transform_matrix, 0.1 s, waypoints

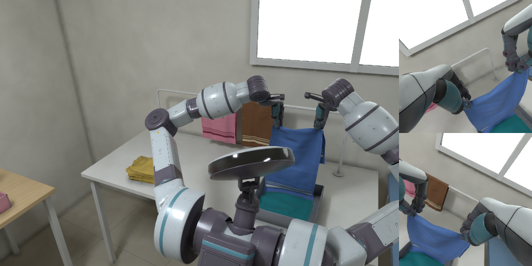R 740 -117 1234, 11 16 -98, 99 6 12, 0, tips 21 50 153, 30 64 155, 6 63 154. L 740 58 1216, 11 -15 -98, -99 4 -12, 0, tips 22 -46 154, 30 -64 155, 6 -63 155. Base. Camera -554 -242 1816, 78 43 -44, 46 -88 -4
right matrix: -0.073 0.991 0.110 0.740 0.985 0.055 0.160 -0.117 0.153 0.120 -0.981 1.234; gripper: 0.000; thumb: 0.021 0.050 0.153; index: 0.030 0.064 0.155; middle: 0.006 0.063 0.154
left matrix: -0.060 -0.992 0.108 0.740 -0.987 0.043 -0.155 0.058 0.149 -0.116 -0.982 1.216; gripper: 0.000; thumb: 0.022 -0.046 0.154; index: 0.030 -0.064 0.155; middle: 0.006 -0.063 0.155
base: 0.000 0.000 0.000

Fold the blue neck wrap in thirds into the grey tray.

right matrix: -0.075 0.986 0.149 0.718 0.986 0.051 0.157 -0.117 0.147 0.159 -0.976 1.209; thumb: 0.023 0.063 0.149; index: 0.029 0.053 0.151; middle: 0.006 0.060 0.152
left matrix: -0.063 -0.988 0.145 0.717 -0.987 0.039 -0.158 0.058 0.151 -0.153 -0.977 1.191; thumb: 0.023 -0.063 0.148; index: 0.029 -0.051 0.150; middle: 0.007 -0.059 0.152
